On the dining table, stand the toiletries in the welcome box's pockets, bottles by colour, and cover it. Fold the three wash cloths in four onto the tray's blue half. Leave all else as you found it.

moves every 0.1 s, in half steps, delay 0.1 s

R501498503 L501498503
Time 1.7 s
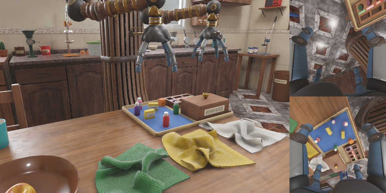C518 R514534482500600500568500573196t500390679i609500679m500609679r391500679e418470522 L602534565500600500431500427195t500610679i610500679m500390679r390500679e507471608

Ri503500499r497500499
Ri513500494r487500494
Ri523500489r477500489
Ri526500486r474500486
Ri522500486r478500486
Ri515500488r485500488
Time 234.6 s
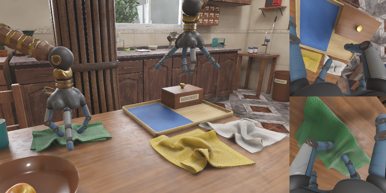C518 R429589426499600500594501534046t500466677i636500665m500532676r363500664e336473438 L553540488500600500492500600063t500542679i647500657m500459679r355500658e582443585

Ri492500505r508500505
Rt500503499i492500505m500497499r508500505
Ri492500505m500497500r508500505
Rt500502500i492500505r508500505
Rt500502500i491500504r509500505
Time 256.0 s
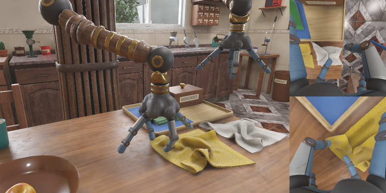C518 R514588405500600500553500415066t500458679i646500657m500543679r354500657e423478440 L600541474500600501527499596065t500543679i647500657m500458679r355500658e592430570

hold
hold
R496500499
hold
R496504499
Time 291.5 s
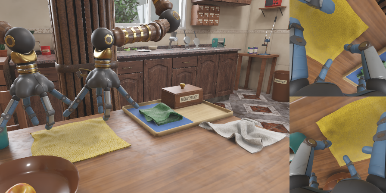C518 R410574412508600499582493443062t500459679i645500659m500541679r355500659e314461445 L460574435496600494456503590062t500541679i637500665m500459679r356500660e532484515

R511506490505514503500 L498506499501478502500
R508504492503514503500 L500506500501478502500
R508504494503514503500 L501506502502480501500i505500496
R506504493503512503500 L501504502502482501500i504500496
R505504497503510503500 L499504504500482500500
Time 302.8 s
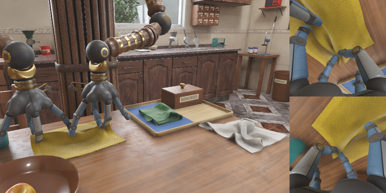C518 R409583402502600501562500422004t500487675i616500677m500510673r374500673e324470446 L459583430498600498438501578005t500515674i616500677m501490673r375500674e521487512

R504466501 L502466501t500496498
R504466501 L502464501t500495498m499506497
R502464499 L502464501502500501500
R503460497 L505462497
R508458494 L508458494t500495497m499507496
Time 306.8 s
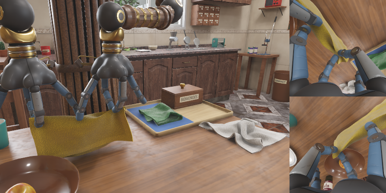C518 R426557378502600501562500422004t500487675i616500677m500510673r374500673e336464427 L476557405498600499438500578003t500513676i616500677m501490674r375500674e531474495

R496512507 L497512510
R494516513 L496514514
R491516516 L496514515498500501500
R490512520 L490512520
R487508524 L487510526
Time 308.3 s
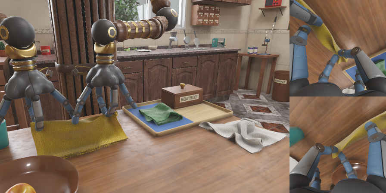C518 R416569394502600502562500421004t500487675i616500677m500510673r374500673e326468440 L466569422498600498438500578003t500513676i616500677m501490674r375500674e527484509

R487520524 L488520522
R487520524 L487522524
R487520524 L487522526e494506507
R487520524 L489520524
R487520524 L490518522
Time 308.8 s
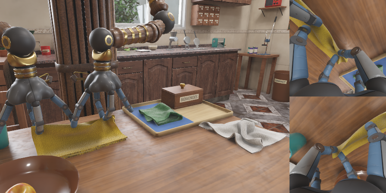C518 R413575400502600502562500421004t500487675i616500677m500510673r374500673e324469444 L462575427498600498438500578003t500513676i616500677m501490674r375500674e525486512

R489518524 L487518524
R489516524 L487518526
R487518524 L487518526
R487518524 L487518524
R487516526 L489518524
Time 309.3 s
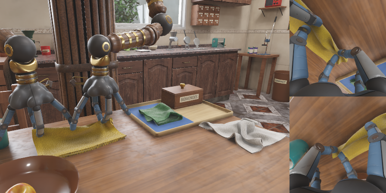C518 R409580406502600502562500421004t500487675i616500677m500510673r373500673e322470448 L459580433498600498438500578003t500513676i616500677m501490674r375500674e523488516

R487516524 L489518524
R487516524 L487516524e495504505
R490514520 L488514522
R491512518 L493512519
R494508513 L494510513
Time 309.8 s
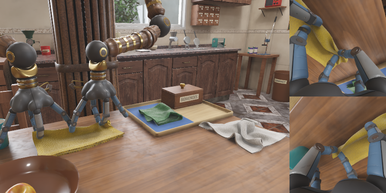C518 R406585411502600501562500421004t500487675i616500677m500510673r373500673e320470452 L455585439498600498438500578003t500513676i616500677m501490674r375500674e521490519

R495504509 L495506509
R498502506
hold
L501498502
hold
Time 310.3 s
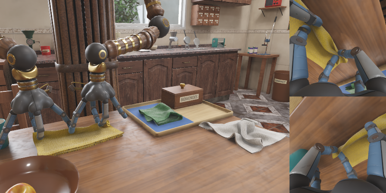C518 R405587413502600502562500421004t500487675i616500677m500510673r373500673e320470453 L454587441498600498438500578003t500513676i616500677m501490674r375500674e520491521

R499498504r496500498 Lt500494497m499508496r495500496
R498498506500496500500t500501500i508500496m500498500r495500496 L498498506t500497498i507500496m499503498r490500493
R498498508498492499500t500494502i517500491m500507503r492500494 L498498508t500503501i517500491m499495502r482500487
R499498510498492499500t500488504i528500482m500514506r485500489 L498498508t500511503i526500484m499485505r484500489
R500496508500492500500t500491503i522500484r487500490 L498498508t500508503i520500487m499488505
R498496508500492500500t500490502i514500489m500513503r489500491 L498498508t500511502i514500489m500486503r494500495
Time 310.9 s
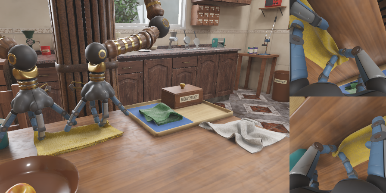C518 R405587415502600501566500425021t500478678i637500665m500519677r362500664e319469452 L454587442498600498438500578017t500520678i636500666m500483677r361500664e520491521

R498498508500494500500t500497501m500505501 L498498508t500503500i507500494m500495501r493500494
R498498508500494500500t500494500i505500496m500507500 L497498510t500507500m500492500
R499498510500492500500t500498500i502500498m500503500 L497498510t500502500m500497500r497500497
R499498510500492500500t500494500i501500499m500506500 L497498510t500507500m500493500
R498496508500492500500t500498500i502500498m500503500 L498498508t500502500m500497500
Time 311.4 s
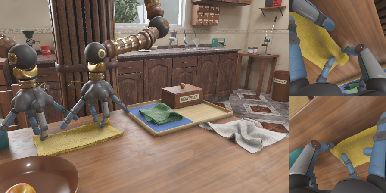C518 R404587416502600501571500430040t500470679i644500660m500530679r355500658e317468451 L453587444498600498438500578038t500529679i646500658m500471679r355500658e520491523

R498494506t500493500m500507500 L498494506t500507500m500493500
R499490504 L499490504t500506500m500494500
R499486504 L501486504t500505500
R501482504 L502484507
R501478504 L504480507
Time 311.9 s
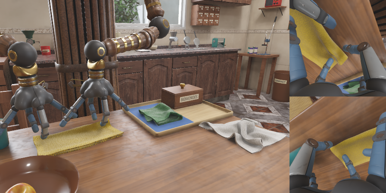C518 R404584417502600502573500431053t500463679i644500659m500536679r354500658e316466450 L453584445498600498438500578053t500537679i646500658m500464679r354500658e521491524

R499474504 L504474507
R501472504 L506474508e514496495
R501472502t500497500m500503500 L509474506t500503500m500497500
R507472498500492500500t500496500m500504500 L517470507502502501500t500504500m500496500
R512470495499482502500 L525466507502504499500
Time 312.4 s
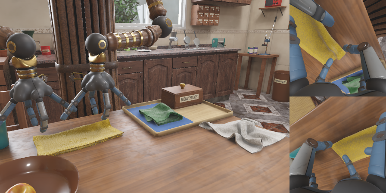C518 R404577417502600501573500432056t500462679i644500659m500538679r354500658e314464450 L454578446498600498438500579056t500538679i646500658m500462679r354500658e524491524

R519472493499474502500 L536466504501506498500
R521474491498470501500 L545468504501506498500
R522472489498470501500 L547468502502506499500
R523472490498470501500t500498500m500503500 L547468502502508499500
R523478490498470499500 L547470504502508499500
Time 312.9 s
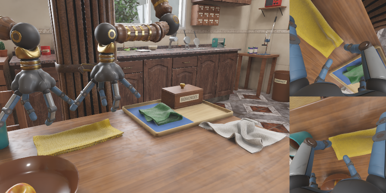C518 R409569414500600500590500456062t500459679i644500659m500541679r354500658e317457437 L466568446499600499444500583061t500541679i646500658m500460679r354500657e535487526

R524482494500468500500 L548470505502508499500e540478498
R523486498500468500500 L547470504502508499500e540476498
R521490499500470500500 L551474503501506498500t500502500m500498500e537478502
R520496503500470500500 L552478506501508498500
R519498505500470500500 L552482506502510501500m500498500
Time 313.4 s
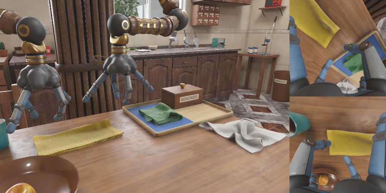C518 R415566412500600500598500482066t500457679i644500659m500543679r354500658e321453429 L479561447500600500449500586063t500541679i646500658m500459679r354500657e544482526

R518498503500470500500 L554488506502510501500
R520498503500468500500 L556492507500510500500
R519498505500468500500 L556492507500510500500
R519498505498470499500 L556492507500510500500
R519498505498470499500 L556492509500510500500
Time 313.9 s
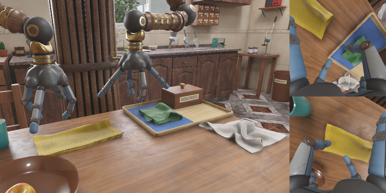C518 R420566413500600500599500513066t500457679i644500659m500543679r354500658e327449420 L494558448500600500458500591065t500542679i646500658m500457679r354500657e555476530

R519498505500470500500 L556492509500510500500
R517498505500474500500 L548492507500508500500e532474504
R514498504500478500500 L540494505500506500500e527478501
R510498503500484500500 L530496504500506500500e516486502
R505498503500488500500 L519496505500504500500
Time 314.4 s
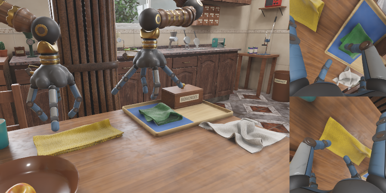C518 R425566413500600499592500538066t500457679i644500659m500543679r354500658e334445412 L508556449500600500467500594065t500542679i646500658m500457679r354500657e564469535

hold
L501498502
R501500502
hold
hold
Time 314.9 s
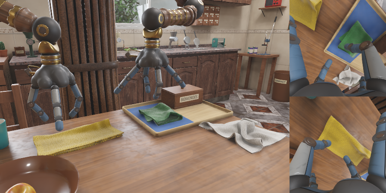C518 R426566414500600500591500540066t500457679i644500659m500543679r354500658e335445411 L509556449500600500467500594065t500542679i646500658m500457679r354500657e565468535

hold
L498504506501500498500m500501500
L497510512502502499500t500496499i498500502m500506498r502500502
L493518517502502499500t500498500i500500499m500502500r500499500
R499498502 L492524521503502497500t500498499i499500500m500503499r500500501
L491532527503502497500t500494498i497500502m500508497r504500504
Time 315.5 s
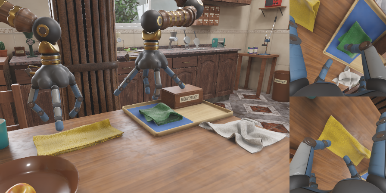C518 R426566414500600500592500540066t500457679i644500659m500543679r354500658e335445411 L508559451501600501468499595059t500540678i646500658m500461678r355500658e564469535

L488538530503502497500t500499500i503500497m500501500r500500499
L488538530503502495500t500496499i503500497m500505499r501500501
L485538531505504495500t500502502i507500494m500496503r497500497
L486540529505504497500t500499500i505500495m500502500r499500499
L489540526503502497500t500502501i503500497m500497501r500500499
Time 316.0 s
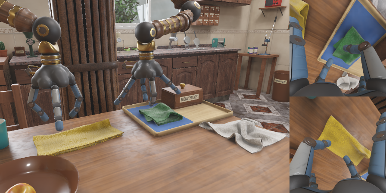C518 R426566414500600500592500540066t500457679i644500659m500543679r354500658e335445411 L505569458505600505470496595052t500537678i640500663m500465677r354500658e561472536

L494534521503502497500i505500496m500498501r497500497
L496526514i503500497m500497501r495500496
L497524510i503500497
L497522510i505500496
L500522508i503500497r499500499
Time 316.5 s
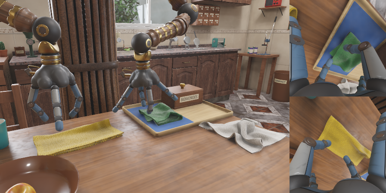C518 R426566413500600500592500540066t500457679i644500659m500543679r354500658e335445411 L503578463507599507472495596057t500538678i641500662m500461679r355500659e558475536

L500524506i506500495
L498520506e497502495
L498516506
L499512504
L499508504
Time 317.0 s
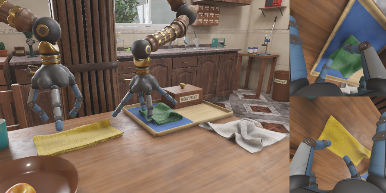C518 R426566413500600500592500540066t500457679i644500659m500543679r354500658e335445411 L503585464507599507472495596057t500538678i645500658m500461679r354500658e557476536

hold
hold
hold
L499502502
L499506502
L498510501
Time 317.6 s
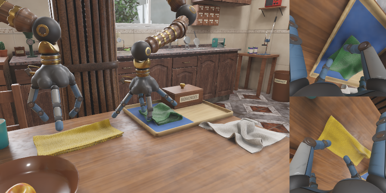C518 R426566413500600500592500540066t500457679i644500659m500543679r354500658e335445411 L503586464507599507472495596057t500538678i646500658m500461679r354500658e556476536

L499516502
L500512500
L500502500t500501501
L499500502
hold
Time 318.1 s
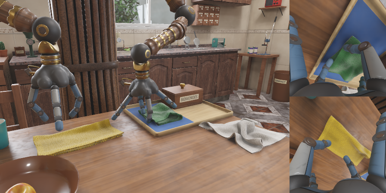C518 R425566413500600500592500540066t500457679i644500659m500543679r354500658e335445411 L502588464507599507472495596057t500539679i646500658m499462678r354500658e555477536

L501502502
L501504502m501498501
Lt500501500
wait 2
Lt500499500m501501500
Lt500496499i498500501m501505499r503500502
Lt500493498i494500505m500510497r507500506
Lt500493498i492500506r508500506
Lt500494498i492500506m500507497r508500506
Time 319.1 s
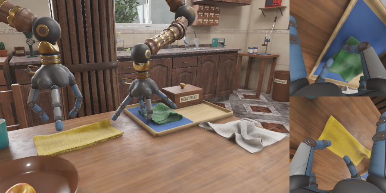C518 R426566413500600500592500540066t500457679i644500659m500543679r354500658e335445411 L503588464507599507472495596050t500536678i643500660m500466677r357500660e555477536

Lt500496499i492500506m500504499r508500506
L501502502i492500506m500503499r508500505
Lt500498500i492500505r508500505
L499502502t500498500i492500505m500502500r508500505
L499504502i492500505r508500505
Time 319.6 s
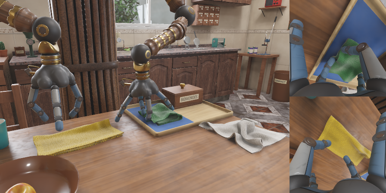C518 R426566413500600500592500540066t500457679i644500659m500543679r354500658e335445411 L503589464507599508472495596036t500529676i631500669m500473675r370500669e555477536

Lt500500501i492500505m500500501r508500505
Lt500501501m500498501r508500504
Lt500499500m500501500r505500502
Lt500498500i498500501m500502500r505500502
Li498500501
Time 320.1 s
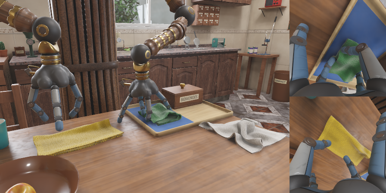C518 R426566413500600500592500540066t500457679i644500659m500543679r354500658e335445411 L502589464507599508472495596033t500528676i621500675m500475675r380500675e555477536

Lt500498500m500502500r504500502
Lt500498500i498500501m500502500
Lt500498500
Lt500498500m500502500
Lt500498500i499500500m500502499
Lm500502499
Lt500498500i498500500
Li497500501m500502500
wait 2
Lt500499500m500502500
hold
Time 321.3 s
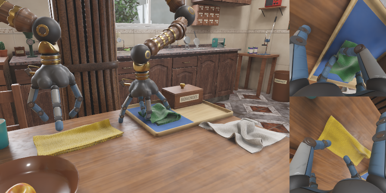C518 R426566413500600500592500540066t500457679i644500659m500543679r354500658e335445411 L502589464507599508472495596022t500522676i616500677m500480675r382500676e555477536

Lt500499500
Lt500499500
hold
Lt500499500
Lm500501499
Lt500499500
Lt500496499i501500500m500506498r501500501
Lt500495498m500507497r502500501
Lt500495498i499500500m500507497
L501504502t500496499i499500500m500505498
hold
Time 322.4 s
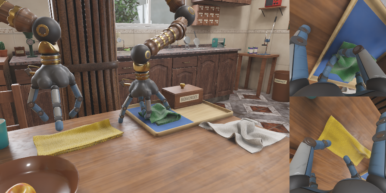C518 R426566413500600500592500540066t500457679i644500659m500543679r354500658e335445411 L502589464507599508472495596010t500517674i617500677m500487672r382500676e555477536

Lm500504499
Lt500497499
Lm500505498r502500501
Lt500496499
hold
hold
Lt500496498m500505497
Lm500506497
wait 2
L501498502
L503494503
L503488503
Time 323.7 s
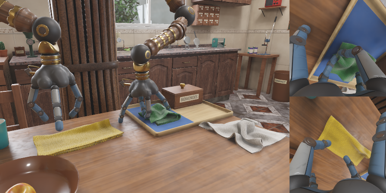C518 R426566413500600500592500540066t500457679i644500659m500543679r354500658e335445411 L502589464507599508472495596006t500515674i617500676m500489673r382500676e555477536

L503480503
L503474503
L505470503
L505470503
L506470502
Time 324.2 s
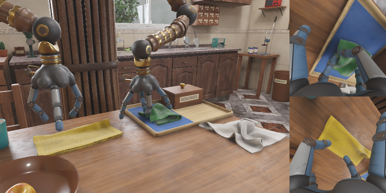C518 R426566413500600500592500540066t500457679i644500659m500543679r354500658e335445411 L503583465507599507472495596006t500515674i616500676m500489673r384500677e558475537

L506470502
L505470503
L505470503
L508468502
L510460501498500501500t500495498
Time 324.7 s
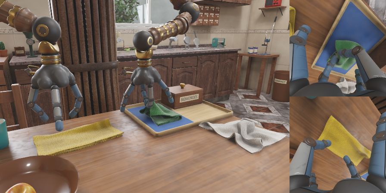C518 R426566413500600500592500540066t500457679i644500659m500543679r354500658e335445411 L505575465507600507472495596006t500515674i616500676m500489673r384500677e561473538

L513452499497502503500
L515450498497502503500
L515450498497502503500m500507497
L515452498497502503500e524476504
L516452496497502503500
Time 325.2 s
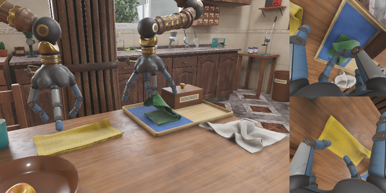C518 R426566413500600500592500540066t500457679i644500659m500543679r354500658e335445411 L508562464505600504473497596006t500514675i616500677m499488673r384500677e567468542

L516450496497502503500t500494497
L516450496497502503500
L516452496497502503500m501507496
L517452492497502503500
L520452489497504503500
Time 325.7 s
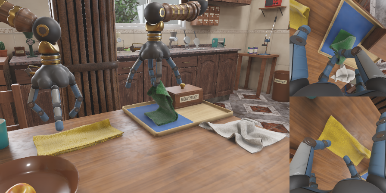C518 R426566413500600500592500540066t500457679i644500659m500543679r354500658e335445411 L513549462501600501475499597006t500514675i616500677m499489674r384500677e573462544

L521454485
L522454479500504500500
L522454473500506500500
L523456469500506500500e518472472
L525458467500506500500
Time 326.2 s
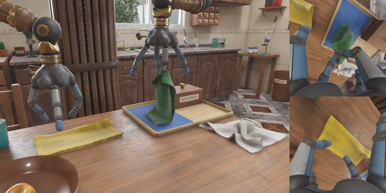C518 R426566414500600500592500540066t500457679i644500659m500543679r354500658e335445411 L519536456500600500479500598006t500514675i616500677m499489674r384500677e577456542

L526460465500508500500
L524460465500508500500
L526460465500506500500
L526460465498506499500
L526460464498506499500
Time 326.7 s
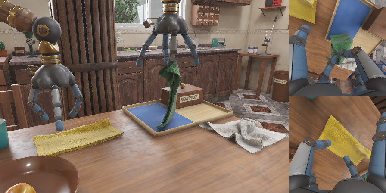C518 R426566413500600500592500540066t500457679i644500659m500543679r354500658e335445411 L525525446499600500486500599006t500514675i616500677m499489674r384500677e581449535

L526464464500506500500m501508496e511470466
L529470462500506500500
R499498502 L530474458498508499500
L530480458498508499500
L530486458500506500500t500493497
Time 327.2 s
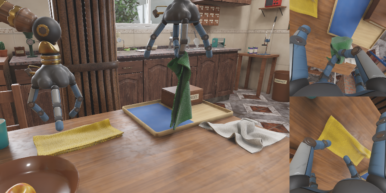C518 R426566414500600500592500540066t500457679i644500659m500543679r354500658e335445411 L533516435499600500492500600005t500514675i616500677m499489674r384500677e584442527

L530490456500506500500
L530494456499508498500e499480465
L530496456499508498500m501509495e499478465
L530496456498506499500t500493496e495482465
L530496456498506499500
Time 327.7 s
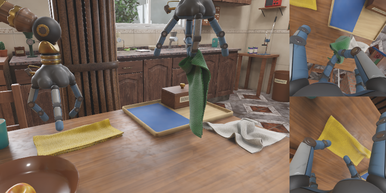C518 R426566414500600500592500540066t500457679i644500659m500543679r354500658e335445411 L542514422500600500499500600005t500514676i616500677m499489675r384500677e583437518

L530496458498508499500
L526496464498506499500
L523496469498504499500
L518496478500504500500
L509498488
